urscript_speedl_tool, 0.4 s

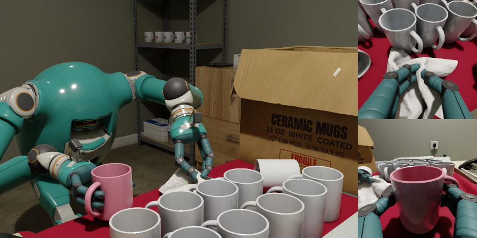R -138 327 704, 83 10 -56, -56 0 -83, 72, tips 0 -43 145, 12 46 146, -12 46 147. L 48 332 799, 23 75 -62, -94 1 -35, 0, tips 0 11 146, 12 -3 147, -12 -2 147. Camera 394, 0 24 97, 100 1 0

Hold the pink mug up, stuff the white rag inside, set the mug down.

speedl(in_tool([0.077, -0.029, 0.000, 0.20, 0.02, -0.03]), a=5) # right
rq_move(139) # right
set_thumb([0.000, 0.000, 0.000]) # right
set_index([0.000, 0.000, 0.000]) # right
set_middle([0.000, 0.000, 0.000]) # right
speedl(in_tool([0.092, -0.005, -0.192, 0.01, 0.00, -0.01]), a=5) # left
rq_move(255) # left
set_thumb([0.000, 0.000, 0.000]) # left
set_index([0.000, 0.000, 0.000]) # left
set_middle([0.000, 0.000, 0.000]) # left
